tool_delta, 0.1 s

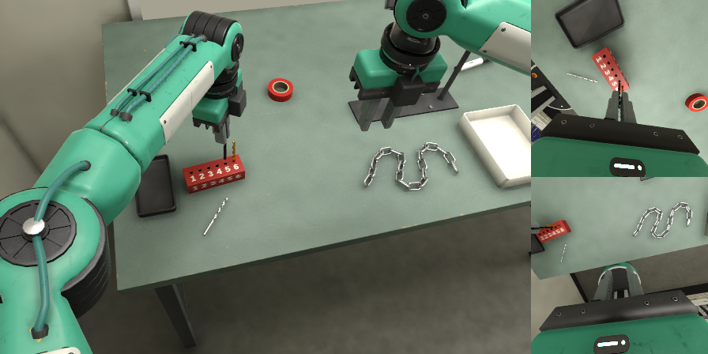R 199 458 412, 0 100 0, 98 0 20, 26. L -43 592 481, 5 100 -2, 32 0 95, 5. Camera 715, 5 83 55, 100 -6 0

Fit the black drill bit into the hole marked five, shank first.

L501500506500500500495
